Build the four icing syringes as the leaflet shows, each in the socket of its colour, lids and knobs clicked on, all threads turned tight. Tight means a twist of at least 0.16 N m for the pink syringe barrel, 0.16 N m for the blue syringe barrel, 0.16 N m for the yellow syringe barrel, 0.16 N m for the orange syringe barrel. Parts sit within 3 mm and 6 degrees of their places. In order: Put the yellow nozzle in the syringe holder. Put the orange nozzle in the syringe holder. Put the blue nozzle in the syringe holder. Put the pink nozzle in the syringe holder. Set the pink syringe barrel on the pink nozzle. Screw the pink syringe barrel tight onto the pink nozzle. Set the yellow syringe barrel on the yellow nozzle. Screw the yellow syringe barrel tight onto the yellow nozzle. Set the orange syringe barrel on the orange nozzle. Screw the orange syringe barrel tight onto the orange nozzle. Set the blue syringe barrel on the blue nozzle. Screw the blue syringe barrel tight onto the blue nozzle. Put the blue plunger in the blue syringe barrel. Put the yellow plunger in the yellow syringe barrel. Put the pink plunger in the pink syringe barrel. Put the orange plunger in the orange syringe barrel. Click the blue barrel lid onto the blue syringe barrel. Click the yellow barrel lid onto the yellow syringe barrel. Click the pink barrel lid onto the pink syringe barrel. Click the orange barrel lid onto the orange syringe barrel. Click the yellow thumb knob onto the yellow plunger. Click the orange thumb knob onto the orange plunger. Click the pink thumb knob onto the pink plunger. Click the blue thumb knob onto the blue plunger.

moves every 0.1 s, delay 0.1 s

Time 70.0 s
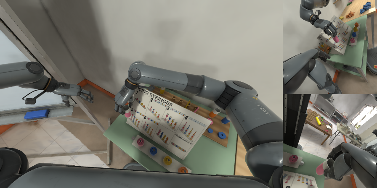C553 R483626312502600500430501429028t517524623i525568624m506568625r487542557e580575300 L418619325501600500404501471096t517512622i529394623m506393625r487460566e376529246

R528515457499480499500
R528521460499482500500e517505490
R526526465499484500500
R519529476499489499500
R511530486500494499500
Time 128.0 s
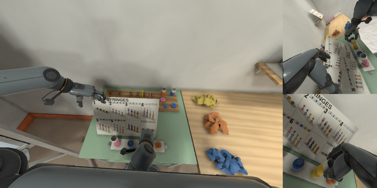C553 R504664287502600499514501599034t516520623i526570625m506571624r486543556e563620200 L435619324501600500404501471096t517512622i529394623m506393625r487460566e376531250

R500498500499463500500i501507500m500506500r500499505e547497518
R500499500500453501500t500498500r500498506
R501500500500449501500r500498506
R501499499499448501500i500501500r500499505
R499499499499448501500
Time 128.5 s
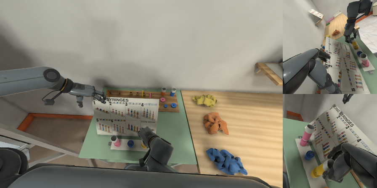C553 R504664287502600499435502576044t517516623i526577625m506576624r487540564e591616218 L435619324501600500404501471096t517512622i529394623m506393625r487460566e375531250

R499499499499448501500r500500502
R500500500499448500500
R501500500499448500500
R502500500499448501500e507464574
R501499500498448501500
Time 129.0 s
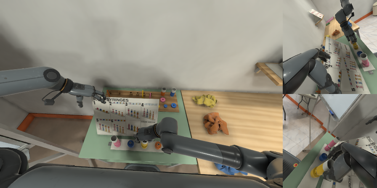C553 R505664287502600500401502488044t517516623i526577625m506576624r487540566e607597258 L435619324501600500404501471096t517512622i529394623m506393625r487460566e375531250

R500499499498448500500e480479558
R500498499499447500500
R500499499499448500500
R500499500498448499500
R500499500499447499500
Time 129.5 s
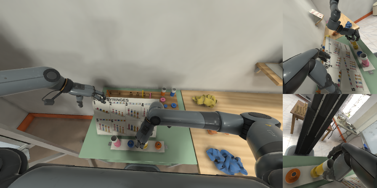C553 R506664287501600499454500411044t517516623i526577625m506576624r487540566e592590284 L435619324501600500404501471096t517512622i529394623m506393625r487460566e376531250

R500500500499447500500
R500500499499448499500e457491527
R500500499500448499500
R500500500500447500500
R501500501500449500500t500503500i500497500m500498500e465489516
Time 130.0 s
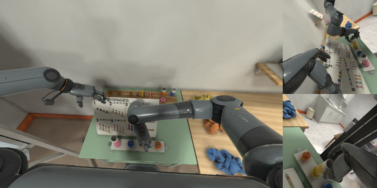C553 R506664287501600498549498413044t517516623i526577625m506576624r487540566e571586297 L435620324501600500404501471096t517512622i529394623m506393625r487460566e376531250

R501500501501458499500t500505500i500495500m500496500
R500500500501469499500t500505500e478488510
R500499499500483499500t500504500i500495500m500496500
Rt500504500i500495500m500496500
R500500500t500504500i500495500m500496500
